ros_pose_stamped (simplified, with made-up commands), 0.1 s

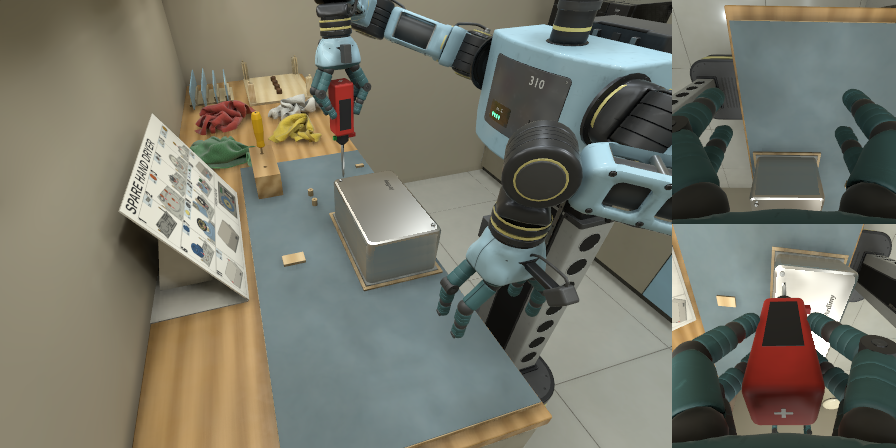R 448 -130 1165, -1 13 -99, -99 -10 0, 36, tips 19 -26 130, 19 26 130, -19 26 130, -19 -26 131. L 382 332 1042, 0 -1 -100, 100 0 0, 95, tips 18 56 132, 19 -56 131, -19 -56 131, -19 56 131. Base. Camera 656 580 1440, -20 -76 -62, -96 28 -3
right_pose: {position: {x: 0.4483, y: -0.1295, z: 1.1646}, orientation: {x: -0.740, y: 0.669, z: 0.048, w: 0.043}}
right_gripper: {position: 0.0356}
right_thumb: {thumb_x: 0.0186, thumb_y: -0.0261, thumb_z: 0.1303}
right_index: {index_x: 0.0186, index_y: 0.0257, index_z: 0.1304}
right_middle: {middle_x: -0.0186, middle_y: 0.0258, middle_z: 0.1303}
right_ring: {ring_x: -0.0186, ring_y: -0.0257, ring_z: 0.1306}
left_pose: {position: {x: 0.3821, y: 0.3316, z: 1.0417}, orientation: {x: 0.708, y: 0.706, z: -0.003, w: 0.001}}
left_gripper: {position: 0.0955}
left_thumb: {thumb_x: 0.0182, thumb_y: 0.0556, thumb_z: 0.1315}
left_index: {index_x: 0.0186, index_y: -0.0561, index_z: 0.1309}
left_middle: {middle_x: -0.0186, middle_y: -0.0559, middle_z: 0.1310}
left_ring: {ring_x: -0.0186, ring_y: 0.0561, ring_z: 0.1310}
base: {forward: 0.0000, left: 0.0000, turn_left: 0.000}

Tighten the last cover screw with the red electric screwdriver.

right_pose: {position: {x: 0.4204, y: -0.0795, z: 1.1836}, orientation: {x: -0.741, y: 0.669, z: 0.048, w: 0.043}}
right_gripper: {position: 0.0206}
right_thumb: {thumb_x: 0.0186, thumb_y: -0.0072, thumb_z: 0.1243}
right_index: {index_x: 0.0186, index_y: -0.0034, index_z: 0.1183}
right_middle: {middle_x: -0.0186, middle_y: -0.0042, middle_z: 0.1173}
right_ring: {ring_x: -0.0186, ring_y: 0.0043, ring_z: 0.1177}
left_pose: {position: {x: 0.3816, y: 0.3321, z: 1.0416}, orientation: {x: 0.708, y: 0.706, z: -0.003, w: 0.001}}
left_gripper: {position: 0.0956}
left_thumb: {thumb_x: 0.0182, thumb_y: 0.0558, thumb_z: 0.1315}
left_middle: {middle_x: -0.0186, middle_y: -0.0562, middle_z: 0.1310}
left_ring: {ring_x: -0.0186, ring_y: 0.0553, ring_z: 0.1308}
